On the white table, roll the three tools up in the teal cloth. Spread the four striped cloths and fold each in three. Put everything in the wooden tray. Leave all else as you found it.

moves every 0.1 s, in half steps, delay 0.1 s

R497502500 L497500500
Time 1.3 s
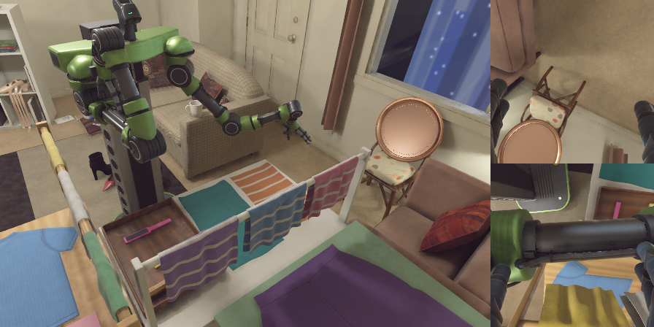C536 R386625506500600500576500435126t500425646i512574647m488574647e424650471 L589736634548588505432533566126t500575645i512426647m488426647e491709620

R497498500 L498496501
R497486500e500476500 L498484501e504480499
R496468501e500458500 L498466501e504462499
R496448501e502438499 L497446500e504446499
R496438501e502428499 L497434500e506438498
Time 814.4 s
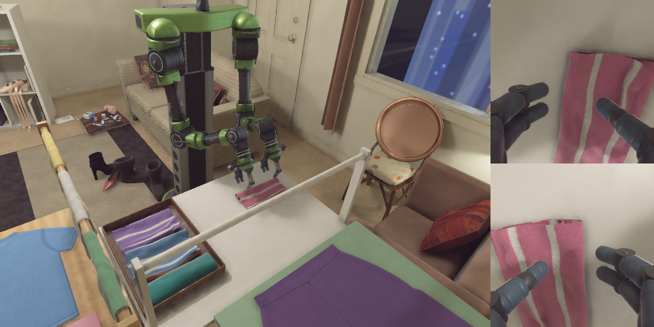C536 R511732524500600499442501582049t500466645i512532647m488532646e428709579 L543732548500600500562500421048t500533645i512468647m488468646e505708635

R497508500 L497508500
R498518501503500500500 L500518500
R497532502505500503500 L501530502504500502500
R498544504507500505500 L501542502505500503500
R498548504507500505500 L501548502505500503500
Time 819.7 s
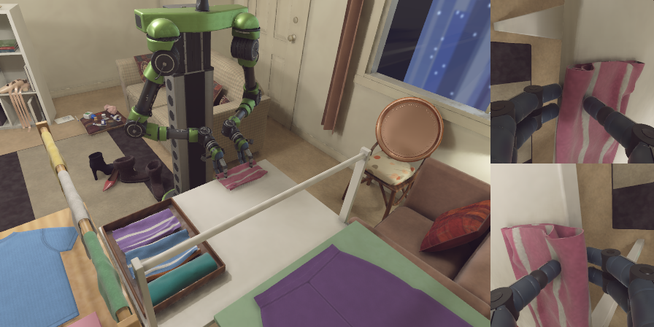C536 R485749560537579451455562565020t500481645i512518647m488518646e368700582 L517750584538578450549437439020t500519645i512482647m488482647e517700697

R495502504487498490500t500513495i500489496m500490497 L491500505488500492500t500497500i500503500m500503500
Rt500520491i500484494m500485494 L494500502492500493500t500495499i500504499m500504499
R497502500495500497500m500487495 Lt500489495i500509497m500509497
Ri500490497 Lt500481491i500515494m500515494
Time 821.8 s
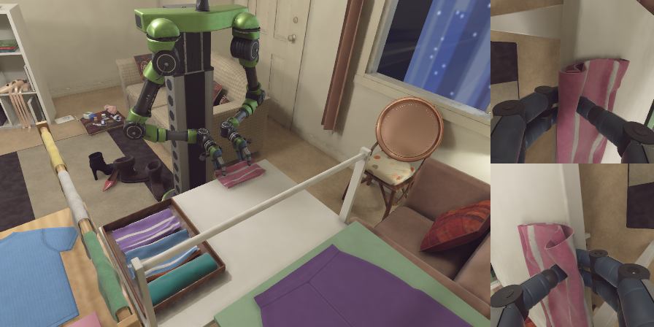C536 R484748561542572445459569560000t500492643i512507645m488508645e368700578 L516748585542572445545431444001t500509644i512491646m488491645e521700696

Rt500515493m500488495 Lt500498499i500502499m500502499
Rt500516492i500487494 Lt500497499i500503499m500503499
Rt500515492 Lt500496499
Lt500496499i500503499m500503499
Rm500487494 Lt500499500i500501500m500501500
R501506494 Lt500498500i500502500m500502500
Lt500497499i500503499m500503499
Rt500514493i500488495m500488495 Lt500498499m500502499
Rt500510496i500491497m500491497 Lt500497499i500503499m500503499
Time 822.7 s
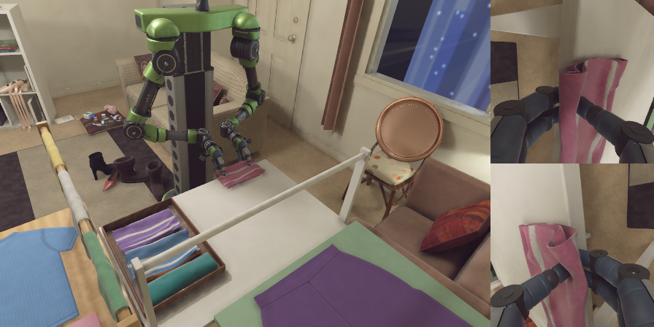C536 R484748561542572445459569560000t500493643i512507645m488508645e369700578 L516748585542572445545431444000t500508644i512492645m488491646e521700696

Rt500506498i500494498m500495498
Rt500502499i500498499m500498499 Lt500496498i500504499m500504499
Rt500501500i500498500m500499500 Lt500498499i500502499m500502499
hold
hold
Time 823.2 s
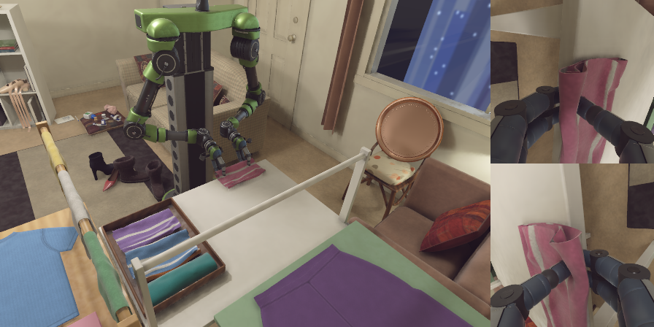C536 R484748561542572445459569560000t500492644i512508646m488509646e369700578 L516748585542572445545431444000t500508644i512492646m488492645e521700696

Ri500497499 Lt500497499i500503499m500503499
Rt500502499m500497499 Lt500496499
Lt500498499m500502499
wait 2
R501500494 L499498498
R501494494 L499492498
R499484493503500500500 L499484496501500502500
R501476492 L499476496
R503468490504500502500 L499468493502500503500i500503499
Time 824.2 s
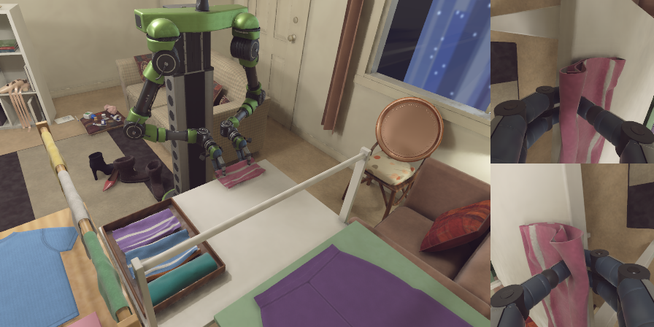C536 R484746561541573446459568560000t500492644i512508646m488509646e368700579 L516746585542572445545431443000t500508644i512492646m488492645e520700696

R503466490 L501464494504500502500t500497499m500503499
R503460490505500503500t500504499i500496498 L502458493505500503500t500496499i500503499
R504456489505500503500m500496498 L503454490505500503500t500495498i500504499m500504499
R506448485507500505500t500505498i500495498m500495498 L506448488505500503500t500494498m500505499
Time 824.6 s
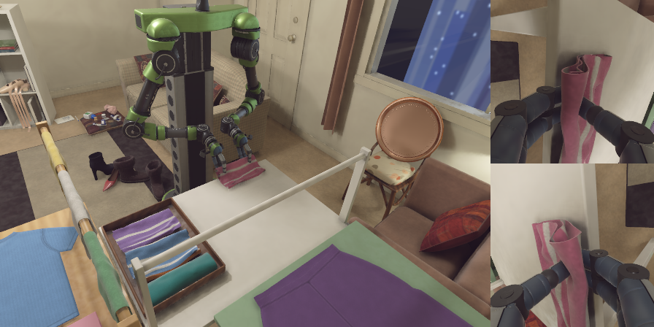C536 R485740560540575447458566562000t500492644i512508646m488509646e367700581 L516740584540575447547433442000t500508644i512493646m488492645e519699698

R508444481507500505500t500506498i500494498 L508442484507500505500t500494497i500505498m500506498
R511438478507500505500t500507497i500493497m500494497 L511438481507500505500t500493497i500506498m500506498
R513436474507498505500m500493497 L511434478507500505500t500492496i500507497m500507497
R516438472507498505500t500508497i500492497m500492497 L514436476507500505500t500491496i500508497
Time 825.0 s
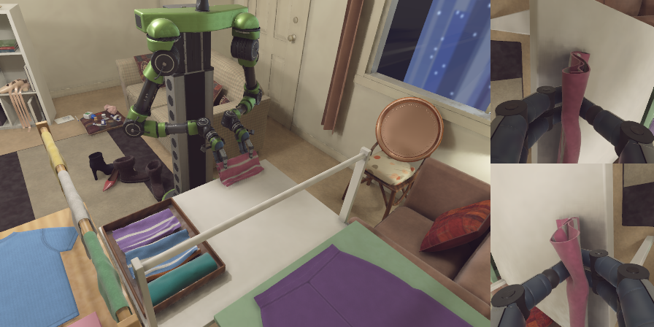C536 R486732558538578450456563564000t500493644i512508646m488509646e367700584 L518732582538577450548437439000t500508644i512493646m488492646e515700698

R516440469507500505500t500509496i500491496 L516438472507500505500t500490496m500508497
R519444467508504504500t500510495m500491496 L519442469508500504500t500489495i500509496m500509496
R520448464511506504500t500511495i500490496m500490496 L521446465509500505500
R525450457512508503500i500489495 L524450463509500505500t500488494i500510496m500510496
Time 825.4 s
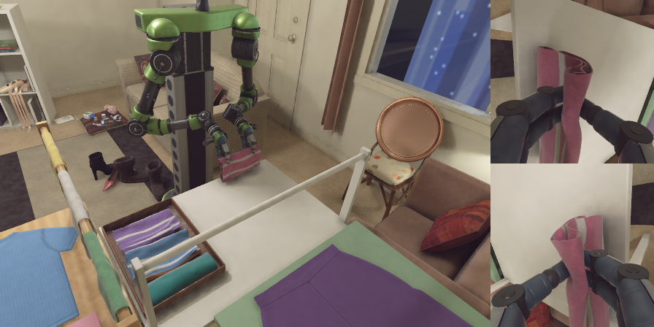C536 R490721554535581454454558567000t500493644i512508646m488508646e374703591 L521721578535581453550441437000t500508644i512493646m488492646e507704693

R527452453512508503500t500512494m500489495 L528454458509500505500t500487493i500511495m500511495
R533454448511508501500t500513494i500488495 L531454452509500505500t500486493
R535456444511510501500t500513493i500488494m500488494 L535456447509500505500i500512495m500512495
R538458439511510501500t500514493i500487494m500487494 L539458443509500505500t500485492i500512494m500513494
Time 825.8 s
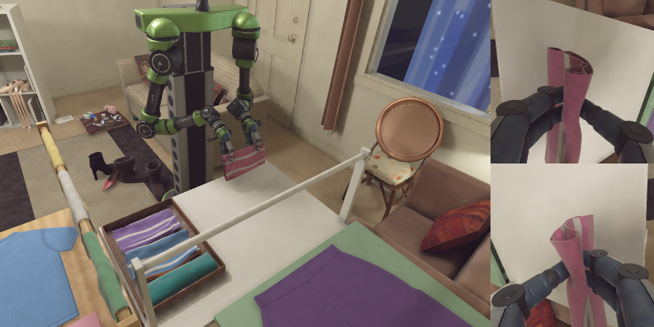C536 R495713548532585458457553573000t500493644i512507646m488508646e387708594 L526713571533584457553446434000t500507644i512493646m488492646e501708681

R540462438512510503500t500515492i500486494 L541460442508500507500t500484492i500513494
R536468443511508501500t500516492m500486494 L537468447508500507500t500483491m500514493
R528476452508506501500t500516491i500485493m500485493 L529474456i500514493
R516486469 L516486472504500502500
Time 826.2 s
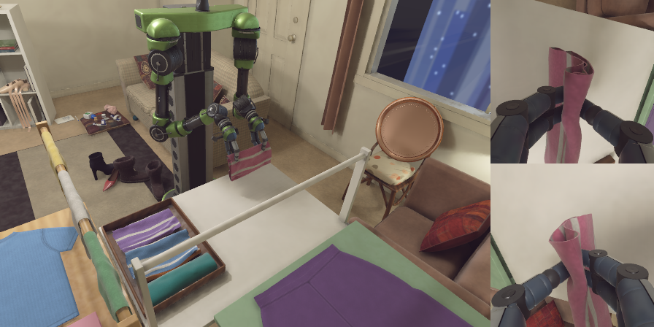C536 R501707539529588462460547579000t500493644i512507646m488508646e403711592 L533706563529587461555452432000t500507644i512494646m488493646e498711665

Rt500517491
L499500496
R495502497
hold
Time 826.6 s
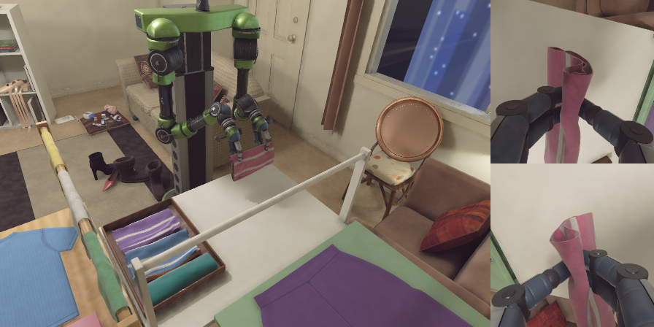C536 R503705536529588463461546580000t500493644i512507646m488508646e406711591 L534705560529588462555453431000t500507644i512494645m488493646e499711662

hold
hold
hold
B500496500
B500487500
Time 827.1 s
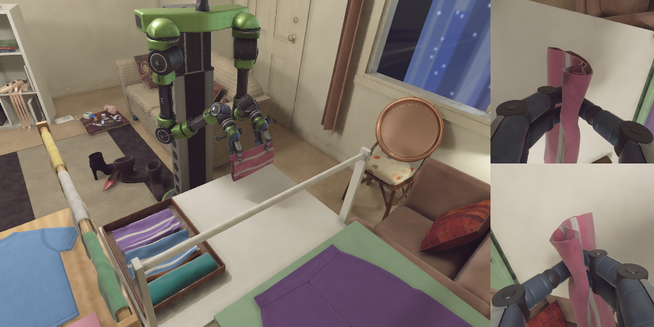C536 R503705536529588463461546580000t500493644i512507646m488508646e406711591 L534705560529588462555452431000t500507644i512494645m488493646e498711662

B500476500
L491502495 B500465500
B500455500
B500445500
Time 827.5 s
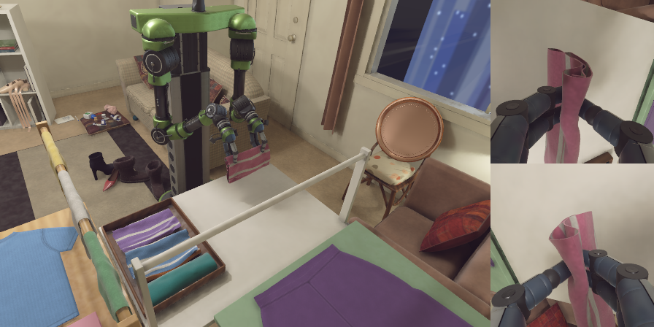C536 R494705529529588463461546580000t500493644i512507646m488508646e397711584 L525704553529588462555452431000t500507644i512494645m488493646e489711655

B499432501
B499429500
B499431500
B500432500
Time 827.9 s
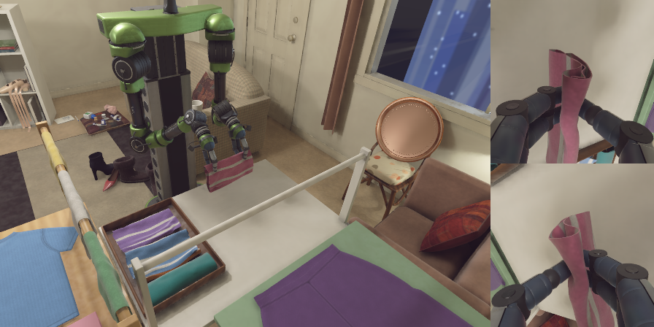C536 R472705513529588463461546580000t500493644i512507646m488508646e377711565 L503705537529588462555453431000t500507644i512494645m488493646e465711641

B500433500
B500433500
B500436500
B499441500
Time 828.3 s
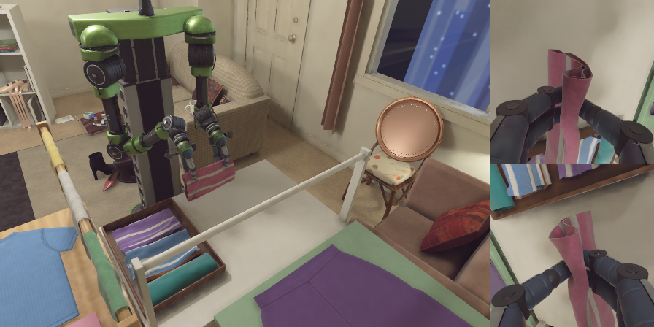C536 R451705496529588463461546580000t500493644i512507646m488508646e355711548 L482705520529588462555453431000t500507644i512494645m488493646e443711625

B499448500
B499457500
B500466500
B500478500
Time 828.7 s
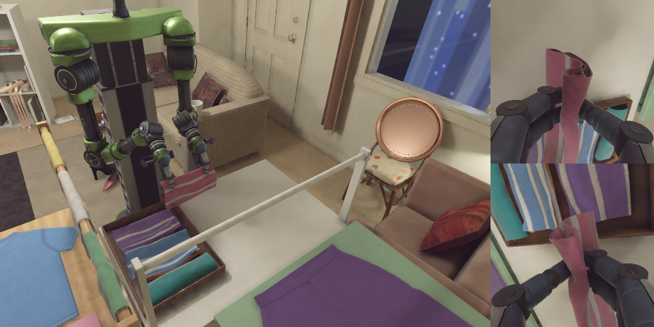C536 R434705484529588463461546580000t500493644i512507646m488508646e340711537 L465705508529588463555453431000t500507644i512494645m488493646e428711614

B500489500
hold
hold
hold
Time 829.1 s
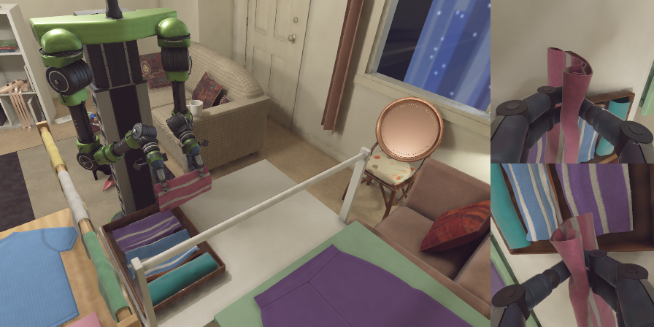C536 R431705481529588463461546580000t500493644i512507646m488508646e338711536 L462705506529588462555453431000t500507644i512494645m488493646e426711612

hold
hold
hold
hold
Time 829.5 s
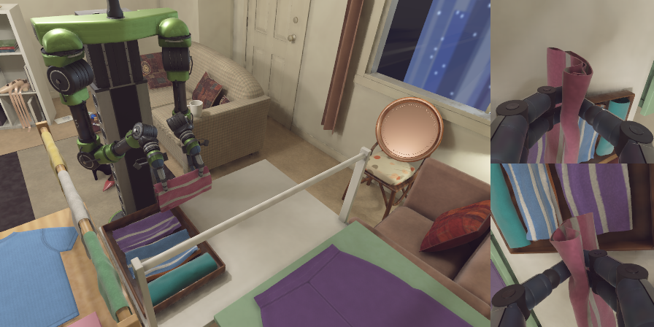C536 R431705481529588463461546580000t500493644i512507646m488508646e338711536 L462705506529588462555453431000t500507644i512494645m488493646e426711612

hold
R494502489 L494502489
R486502473498502501500 L486502473498502501500
R476502453498506504500 L476502450500504503500
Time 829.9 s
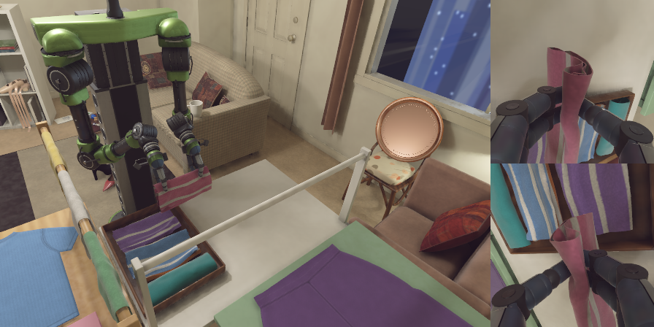C536 R431705481529588463461546580000t500493644i512507646m488508646e338711536 L462705505529588462555453431000t500507644i512494645m488493646e426711610

R467502436497508505500 L469502435498506504500
R461504429495510507500 L464504426499508506500
R459504425495510507500 L460504424498508507500
R457504430496508508500 L459504425498508507500
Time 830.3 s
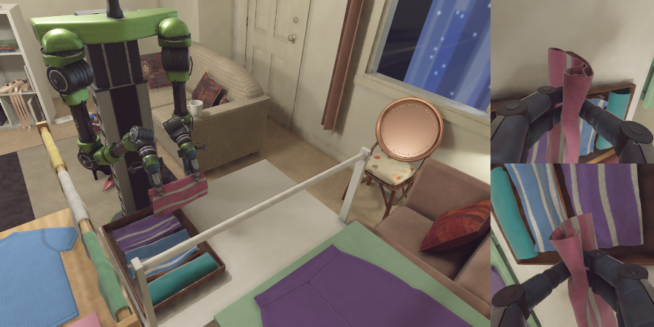C536 R426705471525589461463546580000t500493644i512507646m488508646e339711536 L458705495525589461554454430000t500507644i512494645m488493646e427711601

R457504430498508507500 L457504430497508505500
R455506431496506508500 L455504431498508504500
R454508432496506508500 L454506432499506506500
R453508435496506508500 L452506433498506507500
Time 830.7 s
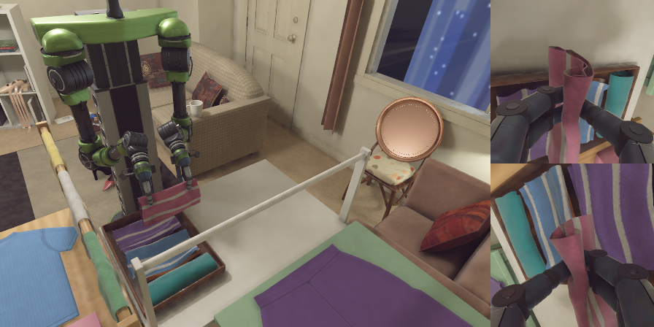C536 R421706461520589459464546581000t500493644i512507646m488508646e340711535 L452706485522589459552454428000t500507644i512494645m488493646e427711594

R452508436496506508500 L452508436499504508500
R454510442496506508500 L456510441498504507500
R458512447497504510500 L456512445498504507500
R463516453 L461516451499504506500
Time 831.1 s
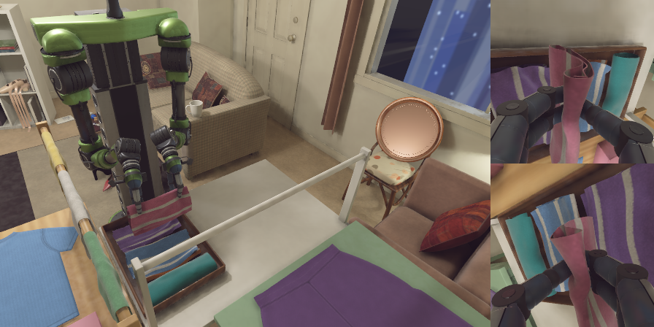C536 R412707449514589457464545582000t500493644i512507646m488508646e341711534 L444707473517589459552456427000t500507644i512494645m488493646e427709583

R466522458 L465520459
R470528465498502501500 L470526465
R475534471 L476534473
R482538484 L482536484
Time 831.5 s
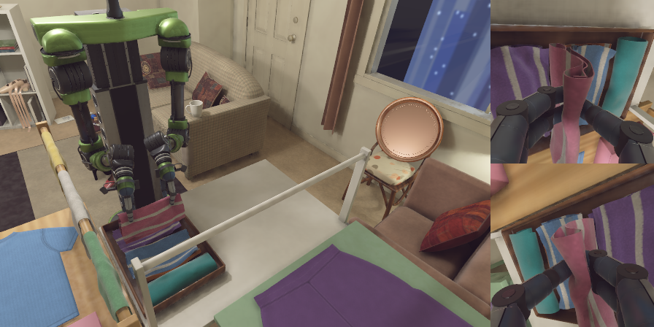C536 R407711442512589457464545582000t500493644i512507646m488508646e340711535 L439711466515590459552457426000t500507644i512494645m488493646e426708579

R489540493501500502500 L489538493
R494540502 L494538502501500502500
R495538507502500503500 L495538507
R495536509 L495538509502500503500
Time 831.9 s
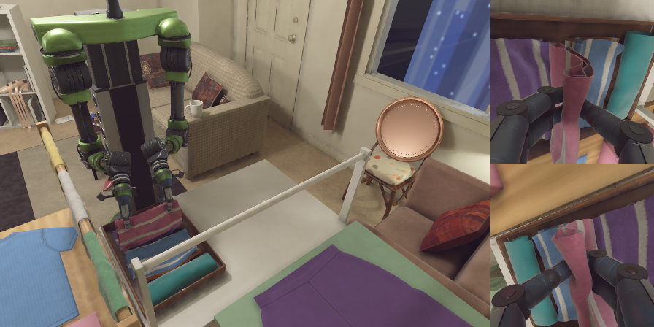C536 R405717441511590457463544582000t500493644i512507646m488508646e338711536 L437716464514590459552458426000t500507644i512494645m488493646e426708580

R491538515 L491538515
R489538519 L488536520
R485536522502500499500 L485536522
R483534526 L481534525502500499500
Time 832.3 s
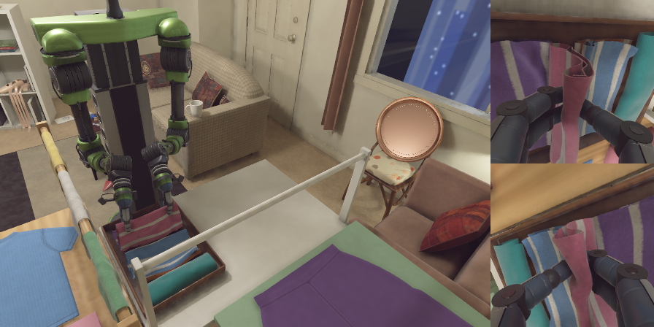C536 R404722442510590458463543582000t500493644i512507646m488508646e335711540 L436722466513591460552459425000t500507644i512494645m488493646e426709584

R480534529503500500500 L480534529
R480534529 L478534530503500500500
R480534529503500500500 L480534529
R481532528 L481532528
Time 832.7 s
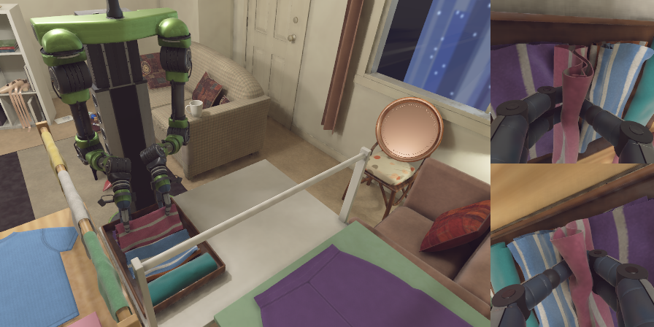C536 R401727446511591459463542583000t500493644i512507646m488508646e331710544 L433727470513591461552460425000t500507644i512494645m488493646e425710588

R481532528 L481532528503500500500
R481530525502498499500 L481530525
R483530524 L481530525
R483530524503498500500 L483530524503498500500
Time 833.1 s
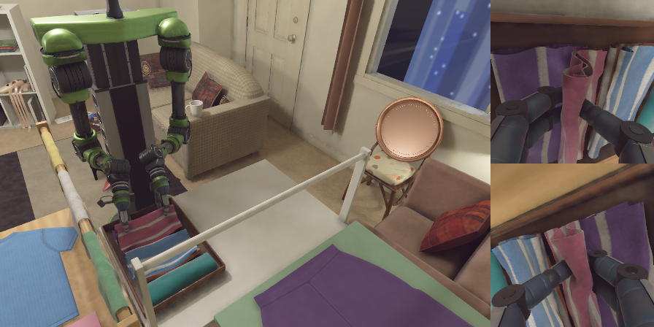C536 R398732450511591460463541583000t500493644i512507646m488508646e327709549 L430732474513591462552461424000t500507644i512494645m488493646e425711592

R483528524503500500500 L483528524
R485526522503500500500 L485526522
R486522521504500499500 L485524522503500500500
R488520520 L486520521504500499500
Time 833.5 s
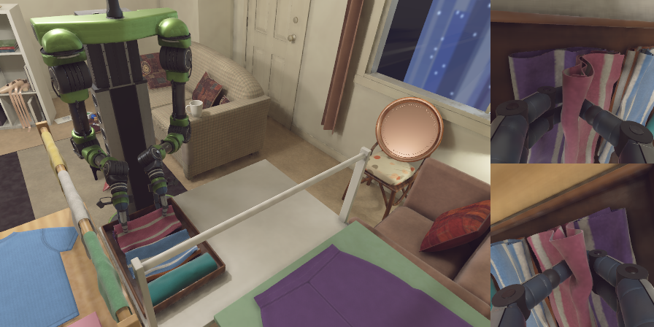C536 R396736454511592461462540584000t500493644i512507646m488508646e324708552 L427736477513592463553462424000t500507644i512494645m488493646e426711595

R488518520504500499500 L488518520
R490514516 L490514516
R492510512 L490512513503498500500
R495506509502498499500
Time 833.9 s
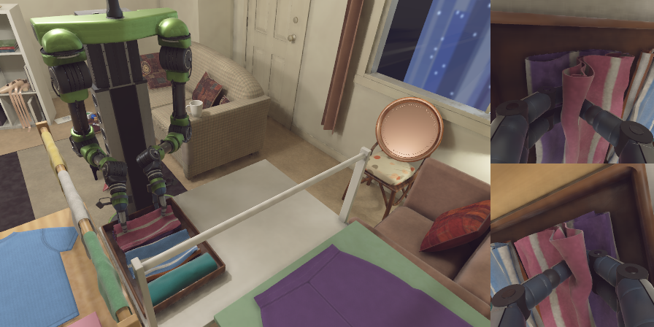C536 R394739456512592463462538584000t500493644i512507646m488508646e322708554 L425739480514592464553463424000t500507644i512494645m488493646e426711596

R497504505
L498502504
R500502503500500500500
hold
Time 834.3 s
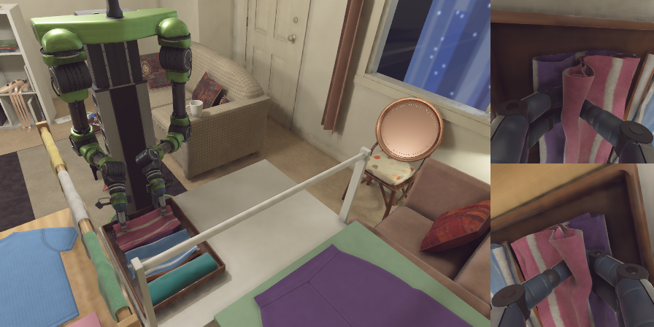C536 R393739457512593464462538584000t500493644i512507646m488508646e322707555 L425739480514593465553464424000t500507644i512494645m488493646e426711596

hold
hold
hold
R500502503501500502500t500516491 L500500503501500502500
R500500503502500503500t500511494i500490495m500489495 Lt500488494i500509496m500510496
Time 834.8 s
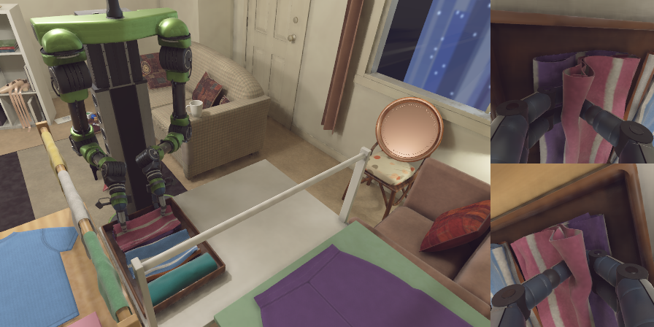C536 R393739457512593464462538584000t500493644i512507646m488508646e322707555 L425739481514593466553464424000t500507644i512494645m488493646e426711596

Rt500500499i500499499m500498499 L500500503504500502500t500499499i500500499m500500499
R500498503504500502500t500492502i500507501m500505501 L498500504504500502500t500507502i500493501m500494501
R500500503504500502500t500492502m500506501 L498500504504500502500t500508502i500493501m500494501
R499498506504500502500t500489502i500510501m500509501 L497498502502500503500t500511502i500490501m500491501
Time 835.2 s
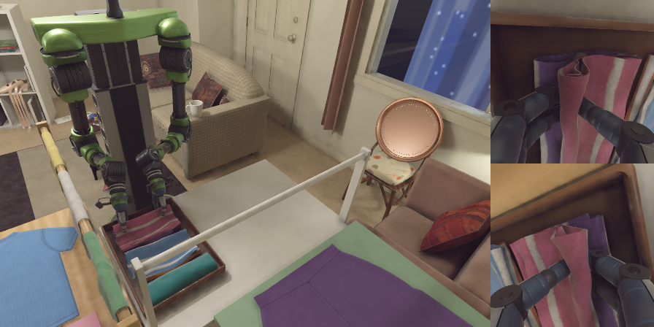C536 R393739457511593466461535585007t500487645i512511647m488512647e322708554 L425739481513594467554466423006t500512645i512489646m488489646e426711596

R499498506502500503500t500495501i500505500m500505500 L497498502502500503500t500505501i500495501m500495501
R498496507504500505500t500495500i500505500m500505500 L495498504504500505500t500505500i500495500m500495500
R498496507505500503500i500504500 L495496507505500503500i500496500m500496500
R495494509507500505500t500497500m500503500 L495494509507500505500t500503500
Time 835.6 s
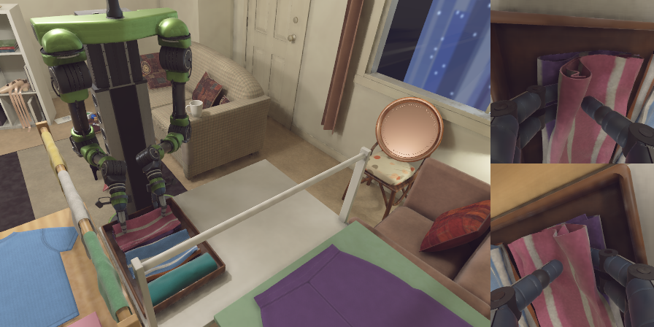C536 R393739458509594468461533586020t500481646i512517647m488518647e323708553 L424739481511594469554468422019t500519646i512483647m488483647e426711595

R492494512509500505500t500498500i500503500m500502500 L492492512509500505500t500503500i500497500m500497500
R490490516511500507500m500502500 L488490514508500507500t500502500
R488488517508500507500t500499500 L488486517508500507500
R488482520507500505500t500499500 L486484518508500507500i500499500m500499500
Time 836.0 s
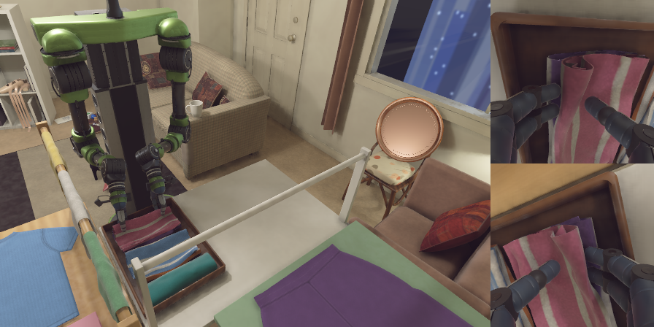C536 R391737460506596473460527587025t500479646i512521647m488521647e324708552 L423737483508596474555474421025t500522646i512479647m488479647e425711594

R488480520507500505500t500498500i500501500m500501500 L488480520507500505500t500501500i500499500m500499500
R490474516 L488474517i500499500m500499500
R494470512t500498500i500502500m500502500 L493470513t500502500i500498500m500498500
R500464510498500501500 L500464510500500500500
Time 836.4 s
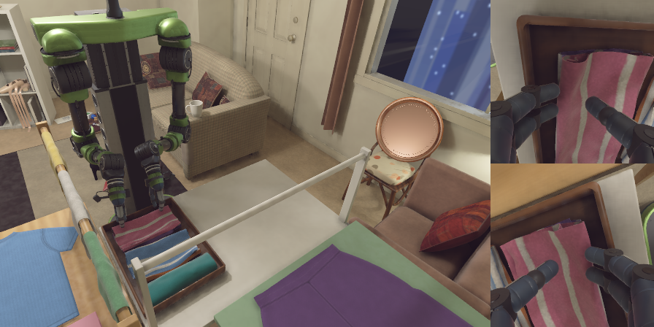C536 R389733462504597475459524588028t500477646i512522647m488522647e324708552 L421733486506597476556477420028t500523646i512478647m488478647e425711594

R507460509494500499500t500498500i500503500m500503500 L507458509496500498500t500503500i500497500m500497500
R516452510493500498500 L517452509493500498500i500498500m500498500
R522448511492502496500t500498500 L523448510492502496500i500498500m500498500
R525450509 L525452509
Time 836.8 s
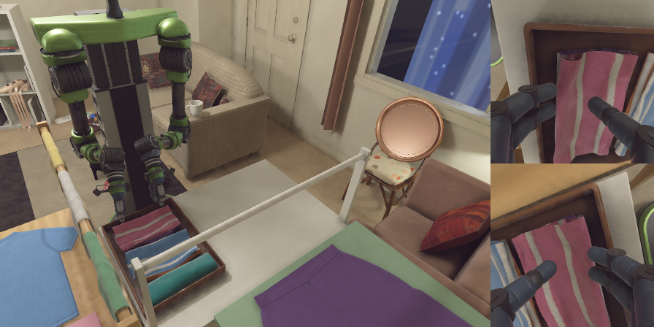C536 R391726463504596472459527587033t500475646i512524647m488524647e324708551 L423726487506596473556474421033t500526646i512476647m488476647e425711594

R522460505493502498500 L521460507495500497500
R515474503496500498500 L514476504
L507488502
hold
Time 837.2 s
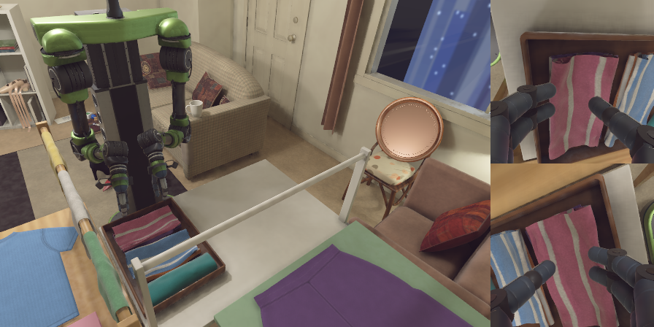C536 R394720464505595470460530587034t500474646i512525647m488524647e325709548 L426721488508596471555472421034t500526646i512475647m488475647e426711594

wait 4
R500500503 L500500503
R501500507 L501500504
hold
hold
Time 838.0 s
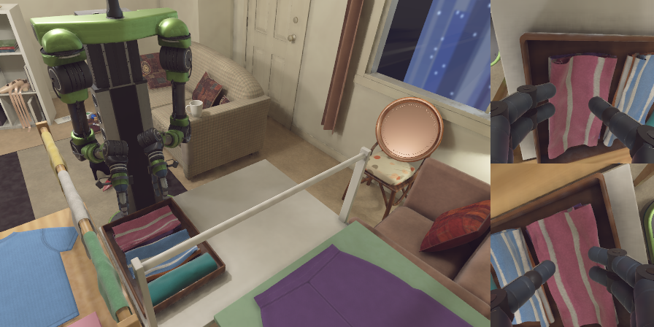C536 R394720464506595470460530587034t500474646i512525647m488524647e325709548 L426720488508595471555472421034t500526646i512475647m488475647e426711594

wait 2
R507496502t500499500i500502500m500502500 L507496502499500498500t500502500i500499500m500499500
R515490503498500497500t500497500i500504500m500504500 L517490505496500498500t500504500i500497500m500497500
R527482504495498497500t500496500 L532482508495498497500i500496500m500496500
R535478505493498495500 L542476510493496495500
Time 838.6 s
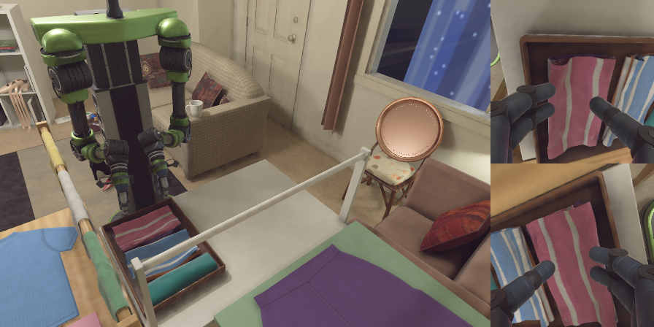C536 R395720465506595470460530587037t500473646i512526647m488526647e325709547 L427719488508595471555471422036t500528646i512474647m488474647e426711595

R542474508492498493500t500496500i500504500m500504500 L547472511493496495500t500504500i500495500m500495500
R543474506494498492500 L550472511492494493500i500497500m500497500
R543474506494498492500t500495500i500505500m500506500 L550472511492494493500t500505500i500495500m500495500
R543474506494496492500t500497500m500503500 L550472511492494493500i500497500m500497500
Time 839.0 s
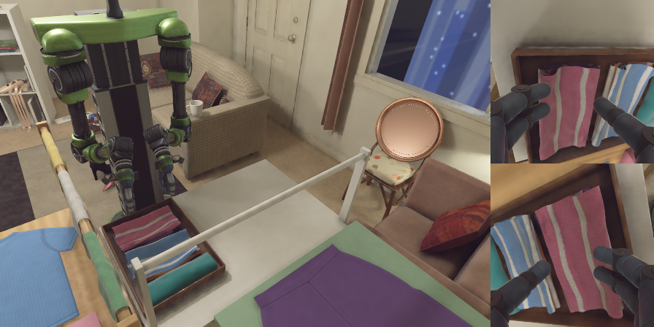C536 R402715465510594466460535585046t500468646i512531647m488531647e328710543 L435715490512594467556466424046t500532646i512469647m488469647e427711597

R542474508494496492500t500495500i500506500m500506500 L547472511492496493500t500505500i500494500m500494500
R542474508494496492500t500497500i500503500m500503500 L547474511492496493500i500497500m500497500
R542474508492498493500t500494500i500506500m500506500 L547474511492496493500t500506500i500494500m500494500
R541476506492498493500t500497500i500503500m500503500 L546476512492496493500t500503500i500497500m500497500
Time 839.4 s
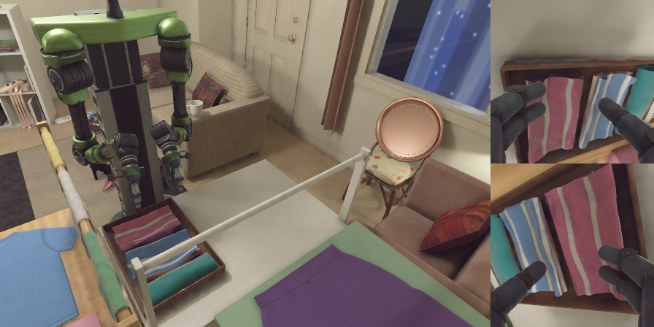C536 R408711466514592463460539583055t500463646i512536647m488536647e330710541 L442711491515592464557462427055t500537646i512464647m488464647e427711598

R539478507492498493500t500494500i500506500m500506500 L546476512492496493500t500506500i500494500m500494500
R539478507494498492500t500497500i500504500m500504500 L543478512492494493500t500503500i500496500
R537480509494498492500t500494500i500506500m500506500 L543478512492494493500t500506500i500494500m500494500
R536478507494498492500t500496500 L542478510492494493500
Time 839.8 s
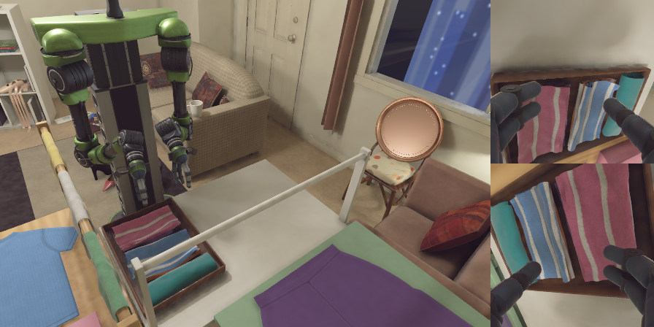C536 R416707467518590459461544581067t500458646i512541647m488541647e334711538 L450706493520590460557457430067t500543646i512459647m488458647e427711600

R536480507494496492500t500494500i500506500m500506500 L542480510492496493500t500506500i500494500m500494500
R536480507492496493500 L540480512492496493500
R536482507492496493500t500494500i500506500m500506500 L540482512493496495500t500505500i500494500m500494500
R535480508492496493500 L540482512493496495500t500504500i500495500
